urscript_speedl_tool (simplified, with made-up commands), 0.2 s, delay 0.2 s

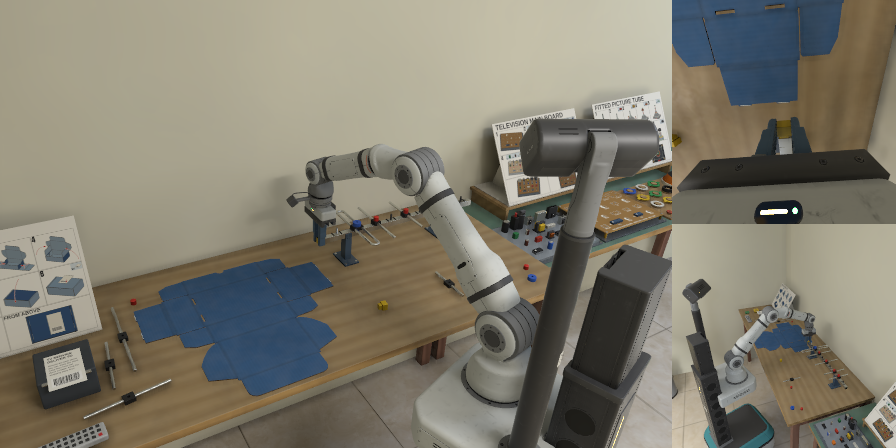R -31 907 1496, -1 100 -1, -49 0 87, 19. Base. Camera 1003, 1 49 87, 100 -2 0

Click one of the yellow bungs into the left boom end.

speedl(in_tool([0.014, 0.002, 0.000, 0.00, 0.00, 0.00]), a=5)
rq_move(234)
set_base([0.000, 0.000, 0.00])
